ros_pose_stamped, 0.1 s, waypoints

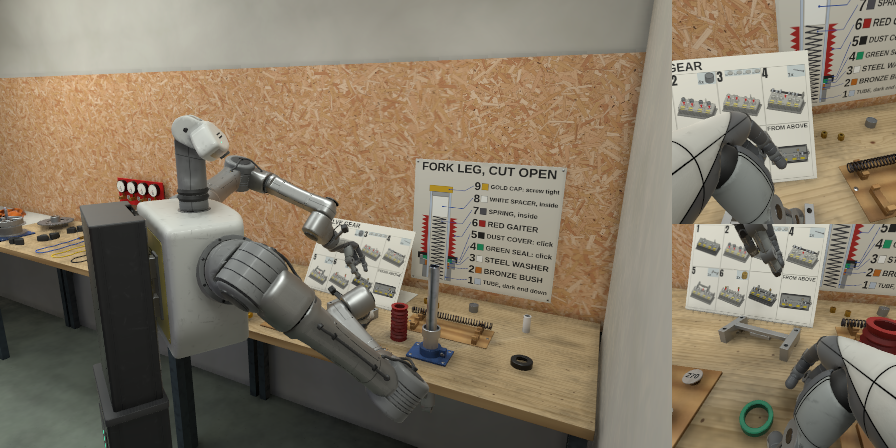R 529 123 42, -18 49 -85, 94 34 0, 34, tips 14 16 125, 16 86 126, 7 47 80, -11 43 72. L 663 240 173, 29 -41 -87, -82 -58 1, 31, tips 13 -18 134, 17 -83 135, 6 -47 80, -11 -44 71. Base. Camera -210 -1008 741, 51 82 -26, 85 -53 0
right_pose: {position: {x: 0.5287, y: 0.1231, z: 0.0424}, orientation: {x: -0.551, y: -0.789, z: -0.156, w: 0.222}}
right_gripper: {position: 0.0338}
right_thumb: {thumb_x: 0.0138, thumb_y: 0.0164, thumb_z: 0.1249}
right_index: {index_x: 0.0165, index_y: 0.0855, index_z: 0.1262}
right_middle: {middle_x: 0.0069, middle_y: 0.0472, middle_z: 0.0801}
right_ring: {ring_x: -0.0109, ring_y: 0.0431, ring_z: 0.0716}
left_pose: {position: {x: 0.6634, y: 0.2401, z: 0.1731}, orientation: {x: 0.858, y: -0.443, z: 0.229, w: 0.121}}
left_gripper: {position: 0.0310}
left_thumb: {thumb_x: 0.0132, thumb_y: -0.0178, thumb_z: 0.1339}
left_index: {index_x: 0.0165, index_y: -0.0832, index_z: 0.1352}
left_middle: {middle_x: 0.0065, middle_y: -0.0467, middle_z: 0.0800}
left_ring: {ring_x: -0.0107, ring_y: -0.0436, ring_z: 0.0711}
base: {forward: 0.0000, left: 0.0000, turn_left: 0.000}

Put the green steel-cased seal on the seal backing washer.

right_pose: {position: {x: 0.5194, y: 0.1479, z: 0.0190}, orientation: {x: -0.553, y: -0.788, z: -0.156, w: 0.220}}
right_thumb: {thumb_x: 0.0135, thumb_y: 0.0155, thumb_z: 0.1255}
right_index: {index_x: 0.0161, index_y: 0.0852, index_z: 0.1259}
right_middle: {middle_x: 0.0069, middle_y: 0.0473, middle_z: 0.0786}
right_ring: {ring_x: -0.0110, ring_y: 0.0430, ring_z: 0.0715}
left_thumb: {thumb_x: 0.0131, thumb_y: -0.0175, thumb_z: 0.1339}
left_middle: {middle_x: 0.0065, middle_y: -0.0467, middle_z: 0.0801}
left_ring: {ring_x: -0.0107, ring_y: -0.0435, ring_z: 0.0705}
base: {forward: -0.0001, left: 0.0005, turn_left: 0.001}
